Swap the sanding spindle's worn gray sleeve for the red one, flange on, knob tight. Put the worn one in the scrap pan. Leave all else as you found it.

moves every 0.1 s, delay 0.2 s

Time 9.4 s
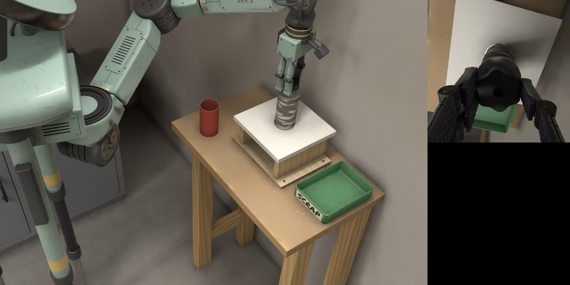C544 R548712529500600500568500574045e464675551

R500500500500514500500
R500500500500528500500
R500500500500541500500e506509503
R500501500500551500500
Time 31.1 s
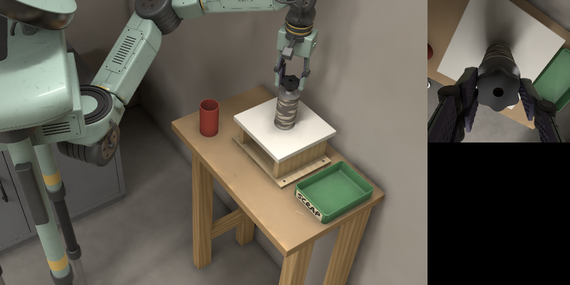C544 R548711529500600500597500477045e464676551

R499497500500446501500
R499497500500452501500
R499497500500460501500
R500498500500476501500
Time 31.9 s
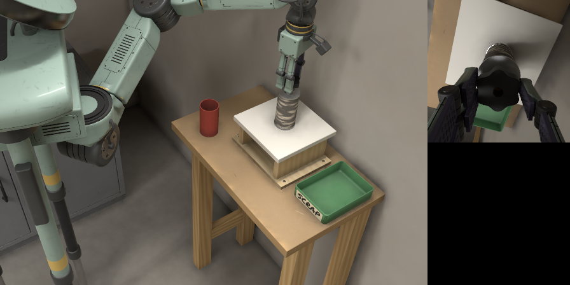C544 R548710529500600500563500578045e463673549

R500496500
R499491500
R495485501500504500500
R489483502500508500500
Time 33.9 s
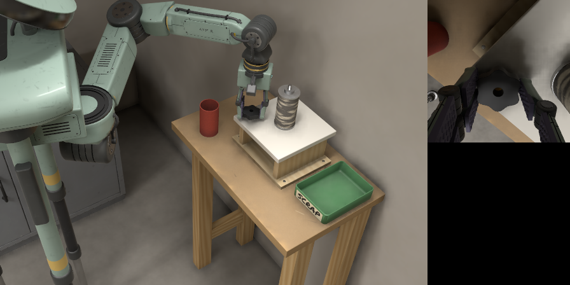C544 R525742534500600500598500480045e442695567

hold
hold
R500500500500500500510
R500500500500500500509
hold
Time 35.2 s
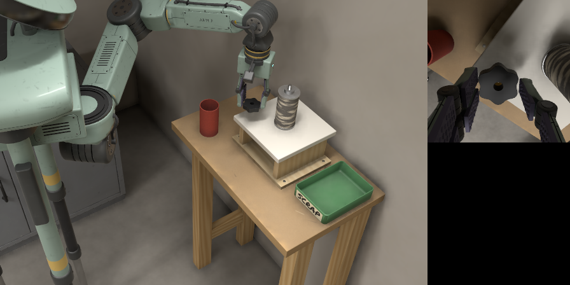C544 R525722534500600500585500447046e445689564

R517467496500544500500e523486487
R530480494500545500500e536498487
R540494492500545500500e538496484
R541502491501541500500e535495482
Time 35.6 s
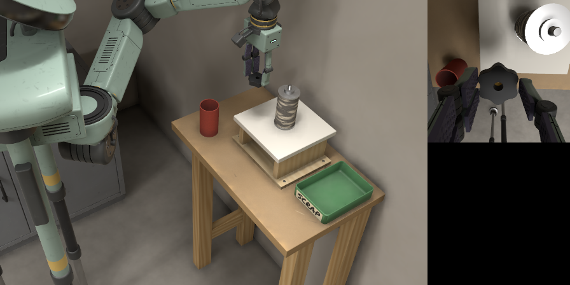C544 R530707532500600500542500409046e455683559

R535505492501535499500e530500485
R523511494500524499500e520508493
R512519498500512499500
R508525498
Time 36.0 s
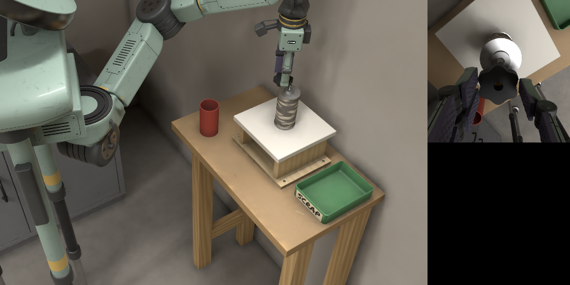C544 R545707529498600500483500401046e468682553

R507525498499501499490
R505517498
hold
R504509499
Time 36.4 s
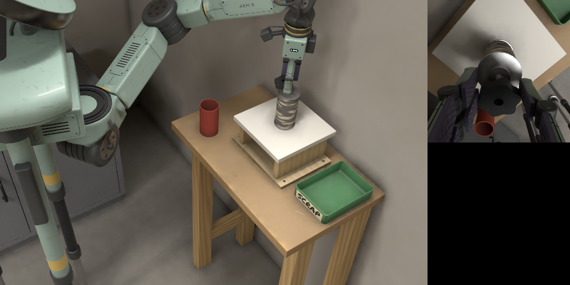C544 R547712529499600501479500402046e468686554

hold
R504509499499499499490
hold
hold
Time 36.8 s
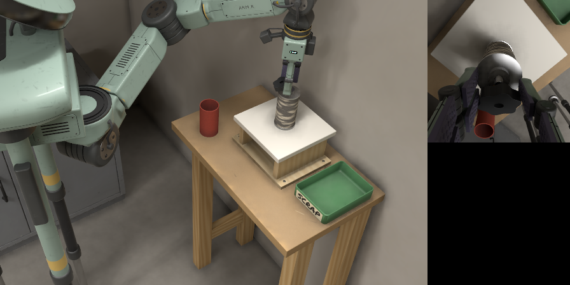C544 R546713529499600501480500402045e468686554

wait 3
R502504499
R500498500
R499493500
R498489500
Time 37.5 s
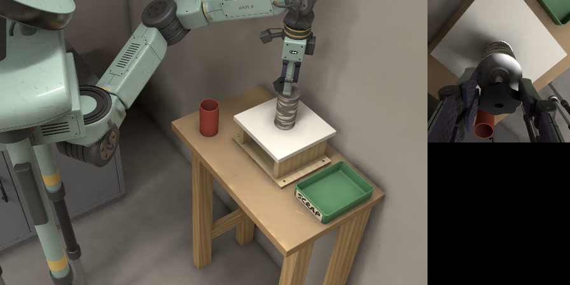C544 R546713529499600500480500402045e468686554

R497488501
R498489501e498491497
R499494500
R499498500
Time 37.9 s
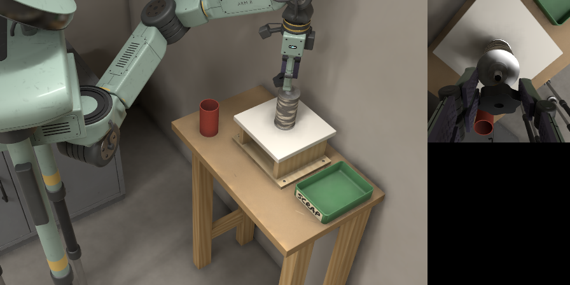C544 R546707529500600500480500402045e467683554

hold
hold
hold
hold
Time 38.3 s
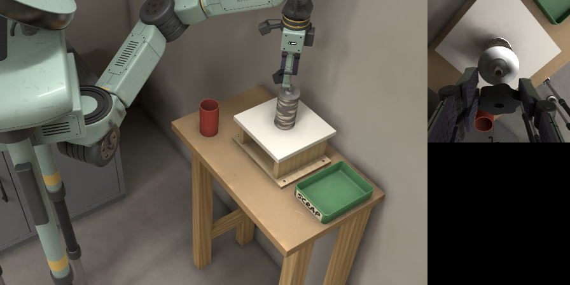C544 R545707529500600500480500402045e467683553

R500501500
R500502500
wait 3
R493499504500491500500
R485498508500481500500
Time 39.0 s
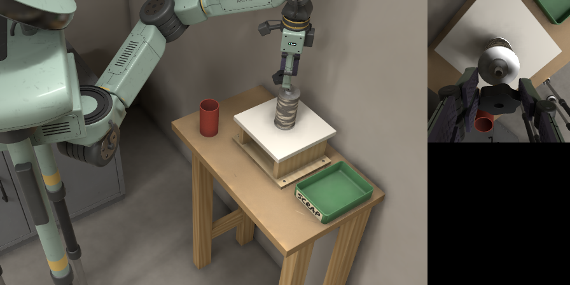C544 R545707529500600500480500402045e467683554

R477498511500473500500
R473498513500467500500e469491510
R473499514500464501500e468488507
R473500513499464502500
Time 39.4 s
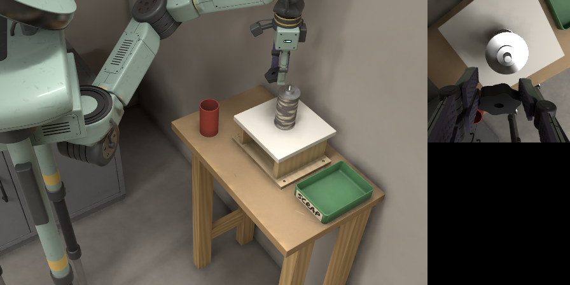C544 R538707533500600500512500401045e456681558

R478507510498465504500
R483514508496465506500e483499504
R490523505493466507500e490503504
R496530501491466508500e495509506
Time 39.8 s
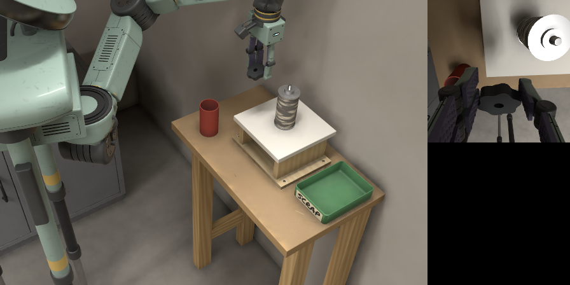C544 R527709538497600497562500422045e446679560

R499534499489467508500e495516509
R500536499488469506500e491520511
R500540500490476504500e489522511
R500541500494486502500
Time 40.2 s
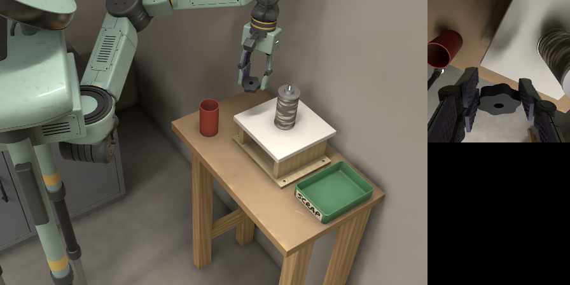C544 R525724538492597477594500467045e443685563

R500535499497494500500
R500527499
R500517500
R500511500
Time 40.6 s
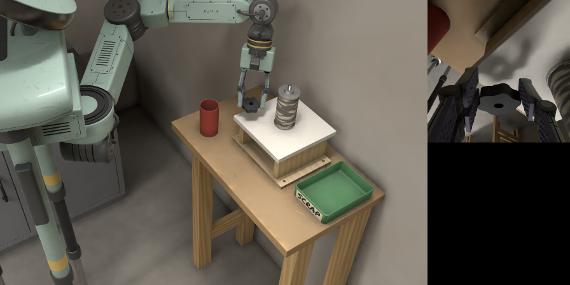C544 R525739538494595470598500480045e440694567

R500505501
hold
hold
hold
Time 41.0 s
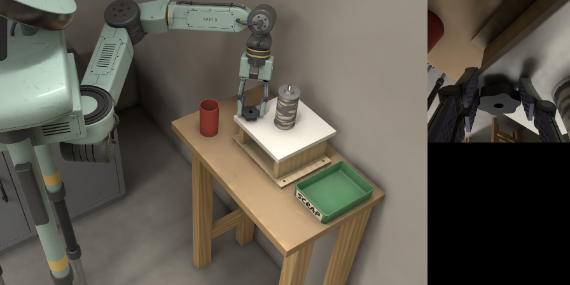C544 R525743538494595470598500480045e440695567

hold
R500500500500500500510
R500500500500500500509
hold
hold
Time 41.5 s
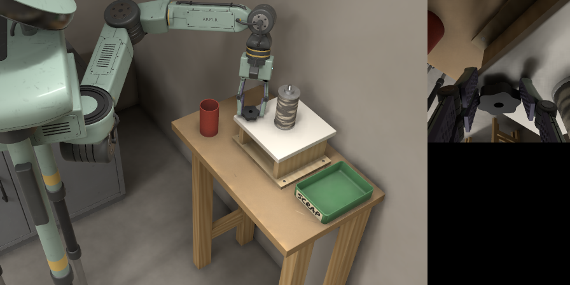C544 R525743538494595470598500480052e440695567

R500498500500500500505
R500489500
R500477500501502500500e502485495
R500466500505512498500e507478492
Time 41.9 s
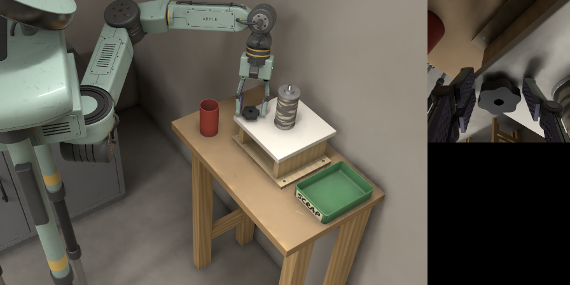C544 R525739538494595470598500479059e440695567

R500458501509524497481e512475489
R500454501511532495500
R501453501512536493500
R504456499511538491500e507483490
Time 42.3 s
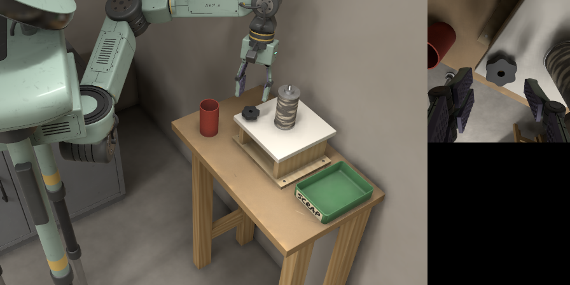C544 R525724539491598484587499450052e444685563

R509463497508538491500e508488492
R520475492505540494500e520496492
R530489486502540497500e533503491
R537497483500540499500e540507488
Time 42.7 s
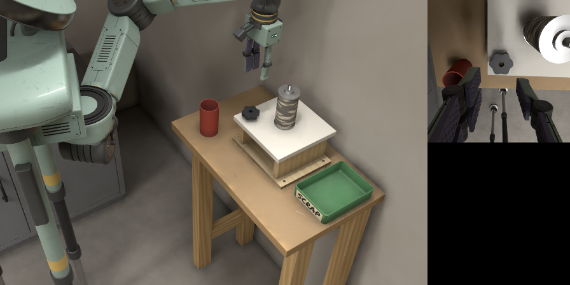C544 R530707537499600499545500411040e449680559

R536501483500538499500e538507487
R530505485500531499500
R522509489500523499500
R512515495500512500500
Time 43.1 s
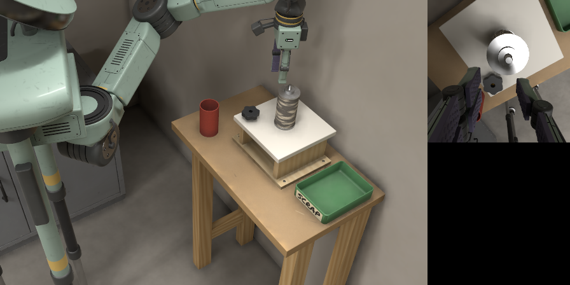C544 R545707530500600500491500400040e466683554

R504519499500504500500
R500516500
R500510500500500499475
R500505500
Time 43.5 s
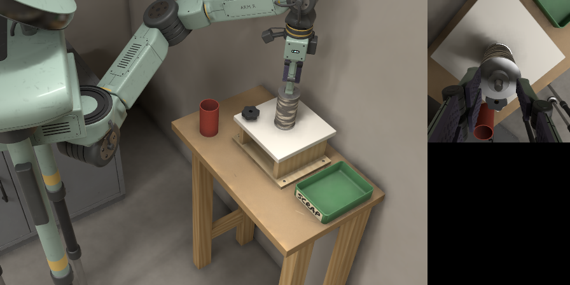C544 R548714529500600500480500402040e468687555

R500503500
hold
hold
hold
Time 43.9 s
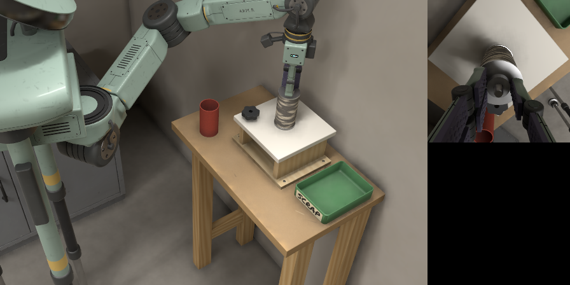C544 R548715529500600500480500402024e468688555

hold
hold
R500493500e500492497
R500486500
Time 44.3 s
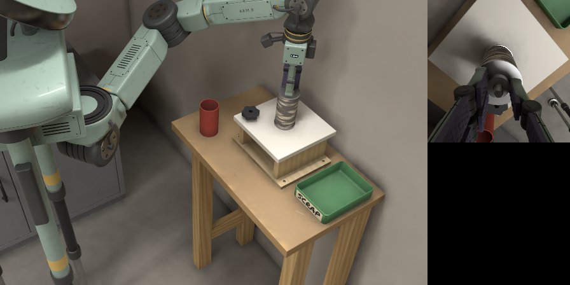C544 R548715529500600500480500402023e468688555

R500482500
R500483499
R498482493
R496481484
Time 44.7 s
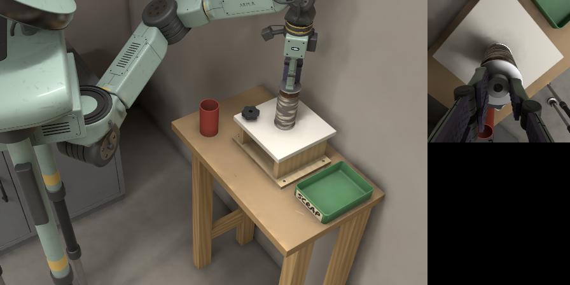C544 R548709529500600500480500402023e468684553

R493487469
R491497458e504492493
R491508458e504496495
R492519465e505503499
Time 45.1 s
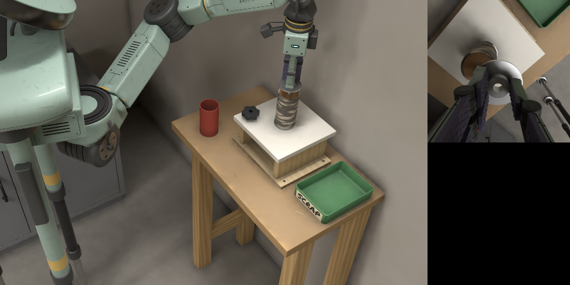C544 R545704516501600500480500402023e470680550

R496536479e503515507
R499551492e500524512
R500560499e498529514
R500559500e498529513
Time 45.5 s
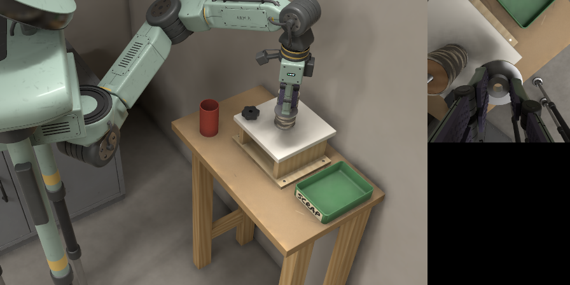C544 R543718506500600500480500402023e471686552

R500545500500500500500
R499533500
R500520500
R500511500
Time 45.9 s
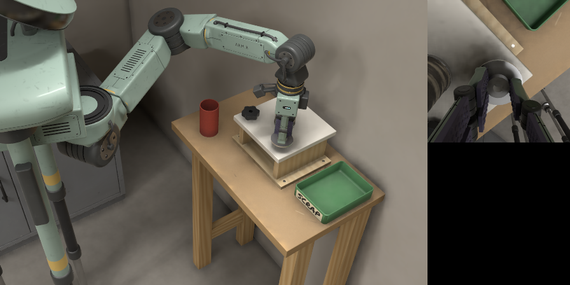C544 R543740506500600500480500402023e470696557

R500505500
hold
hold
R500501500500500500510
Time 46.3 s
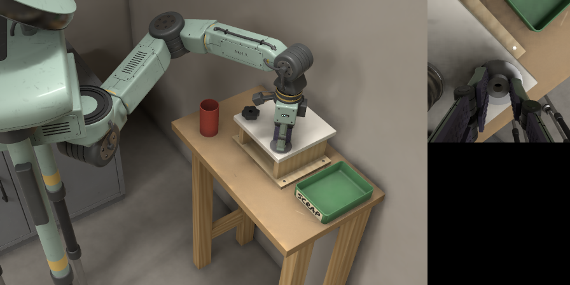C544 R543742506500600500480500402023e470698557

R500501500500500500509
hold
hold
R500492500500500500506
R500481500
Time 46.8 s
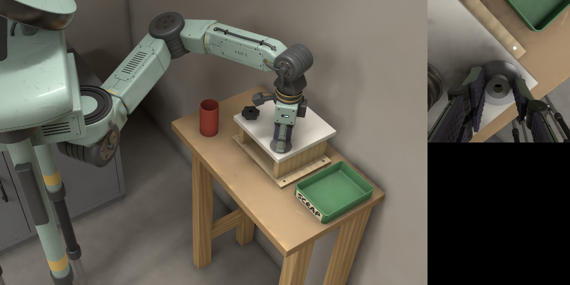C544 R543742506500600500480500402032e470698557

R500466500e500481494
R500453500e500474491
R500445501e501473489
R500447502e501474488
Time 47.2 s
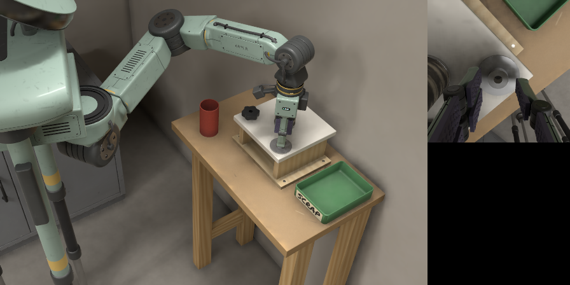C544 R543728506500600500480500402038e471691555

R502454508500500500534
R504468518
R507483531
R510494543e494501504
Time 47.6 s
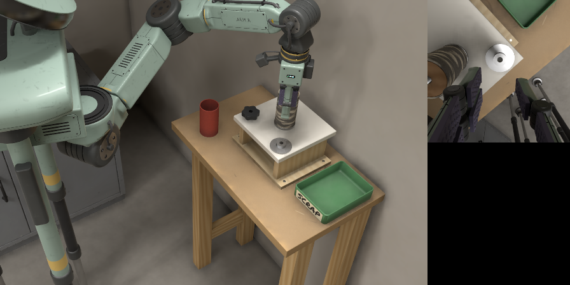C544 R543710509500600500480500402041e471682551

R509502543e494503505
R507509533
R504519519
R502531509
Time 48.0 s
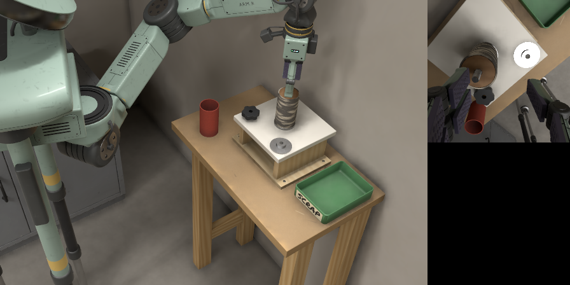C544 R547708525500600500480500402072e469684553

R501536502e496517510
R500533500e496514508
R499523499e497508505
R500513500e497501502
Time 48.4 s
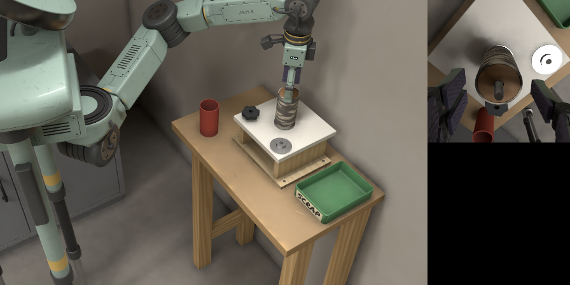C544 R548721529500600500480500402072e467691557

R500507500500500500477e497498501
R500503500e499498500
R500501500
hold
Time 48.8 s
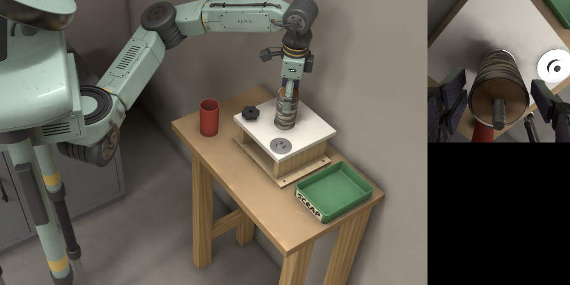C544 R548726529500600500480500402068e466691557

hold
hold
hold
R500500500500500500494
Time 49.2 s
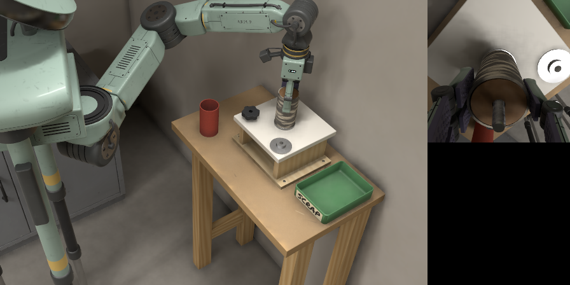C544 R548726529500600500480500402054e466691557

hold
hold
R500495500
R500489500
R500480500
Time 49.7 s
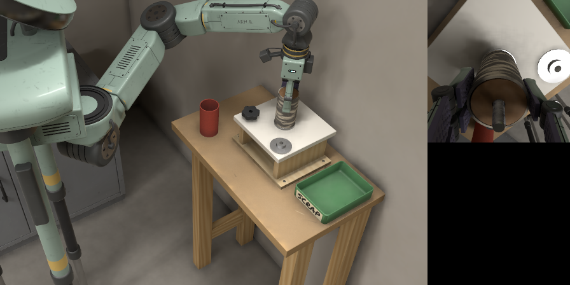C544 R548726529500600500480500402054e466690557

R500474500
R500467500e503483491
R500463500e503480489
R500461500e504479487
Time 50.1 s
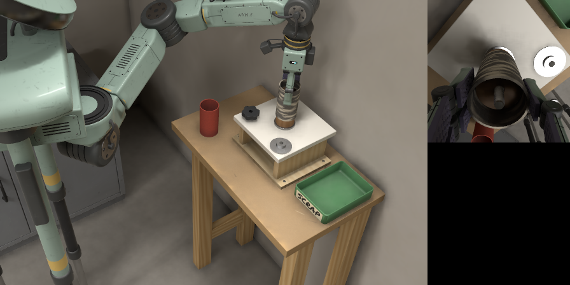C544 R548715529500600500480500402054e467685554

R500462499
R502465497
R504467493e508481482
R510479482e512484481
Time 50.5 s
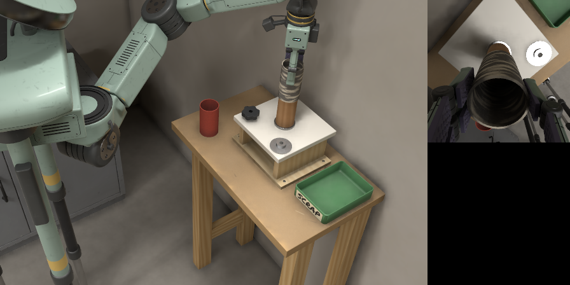C544 R548700529500600500480500402054e470677549

R517493470e518491480
R523508461e524500480
R526518455e527506480
R526526454e527510481
